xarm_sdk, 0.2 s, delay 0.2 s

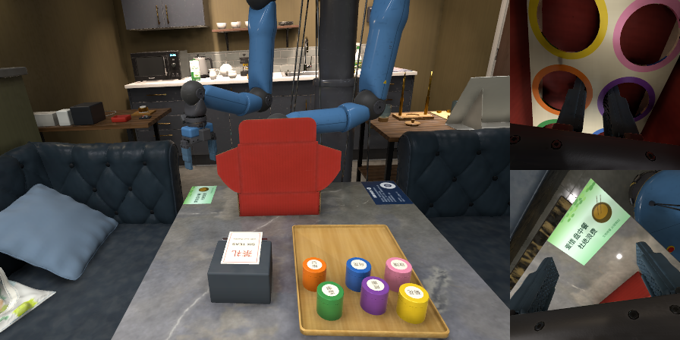R 421 -271 871, 0 0 -100, -98 17 0, 94. L 371 -7 778, 1 -1 -100, 87 49 0, 25. Base. Camera 1155 418 1226, -78 -51 -37, -53 85 -5
right.set_servo_cartesian([420.5, -270.6, 871.3, -180.0, 0.3, -100.0])
right.set_gripper_position(850)
left.set_servo_cartesian([371.3, -7.0, 778.2, 179.9, 0.5, 119.6])
left.set_gripper_position(222)
base.move(0.0, 0.0, 0.0)

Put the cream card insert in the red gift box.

right.set_servo_cartesian([420.4, -270.6, 871.4, -180.0, 0.3, -100.0])
left.set_servo_cartesian([371.6, -7.1, 772.5, 179.9, 0.6, 119.6])
left.set_gripper_position(502)
base.move(0.1, 0.1, 0.0)
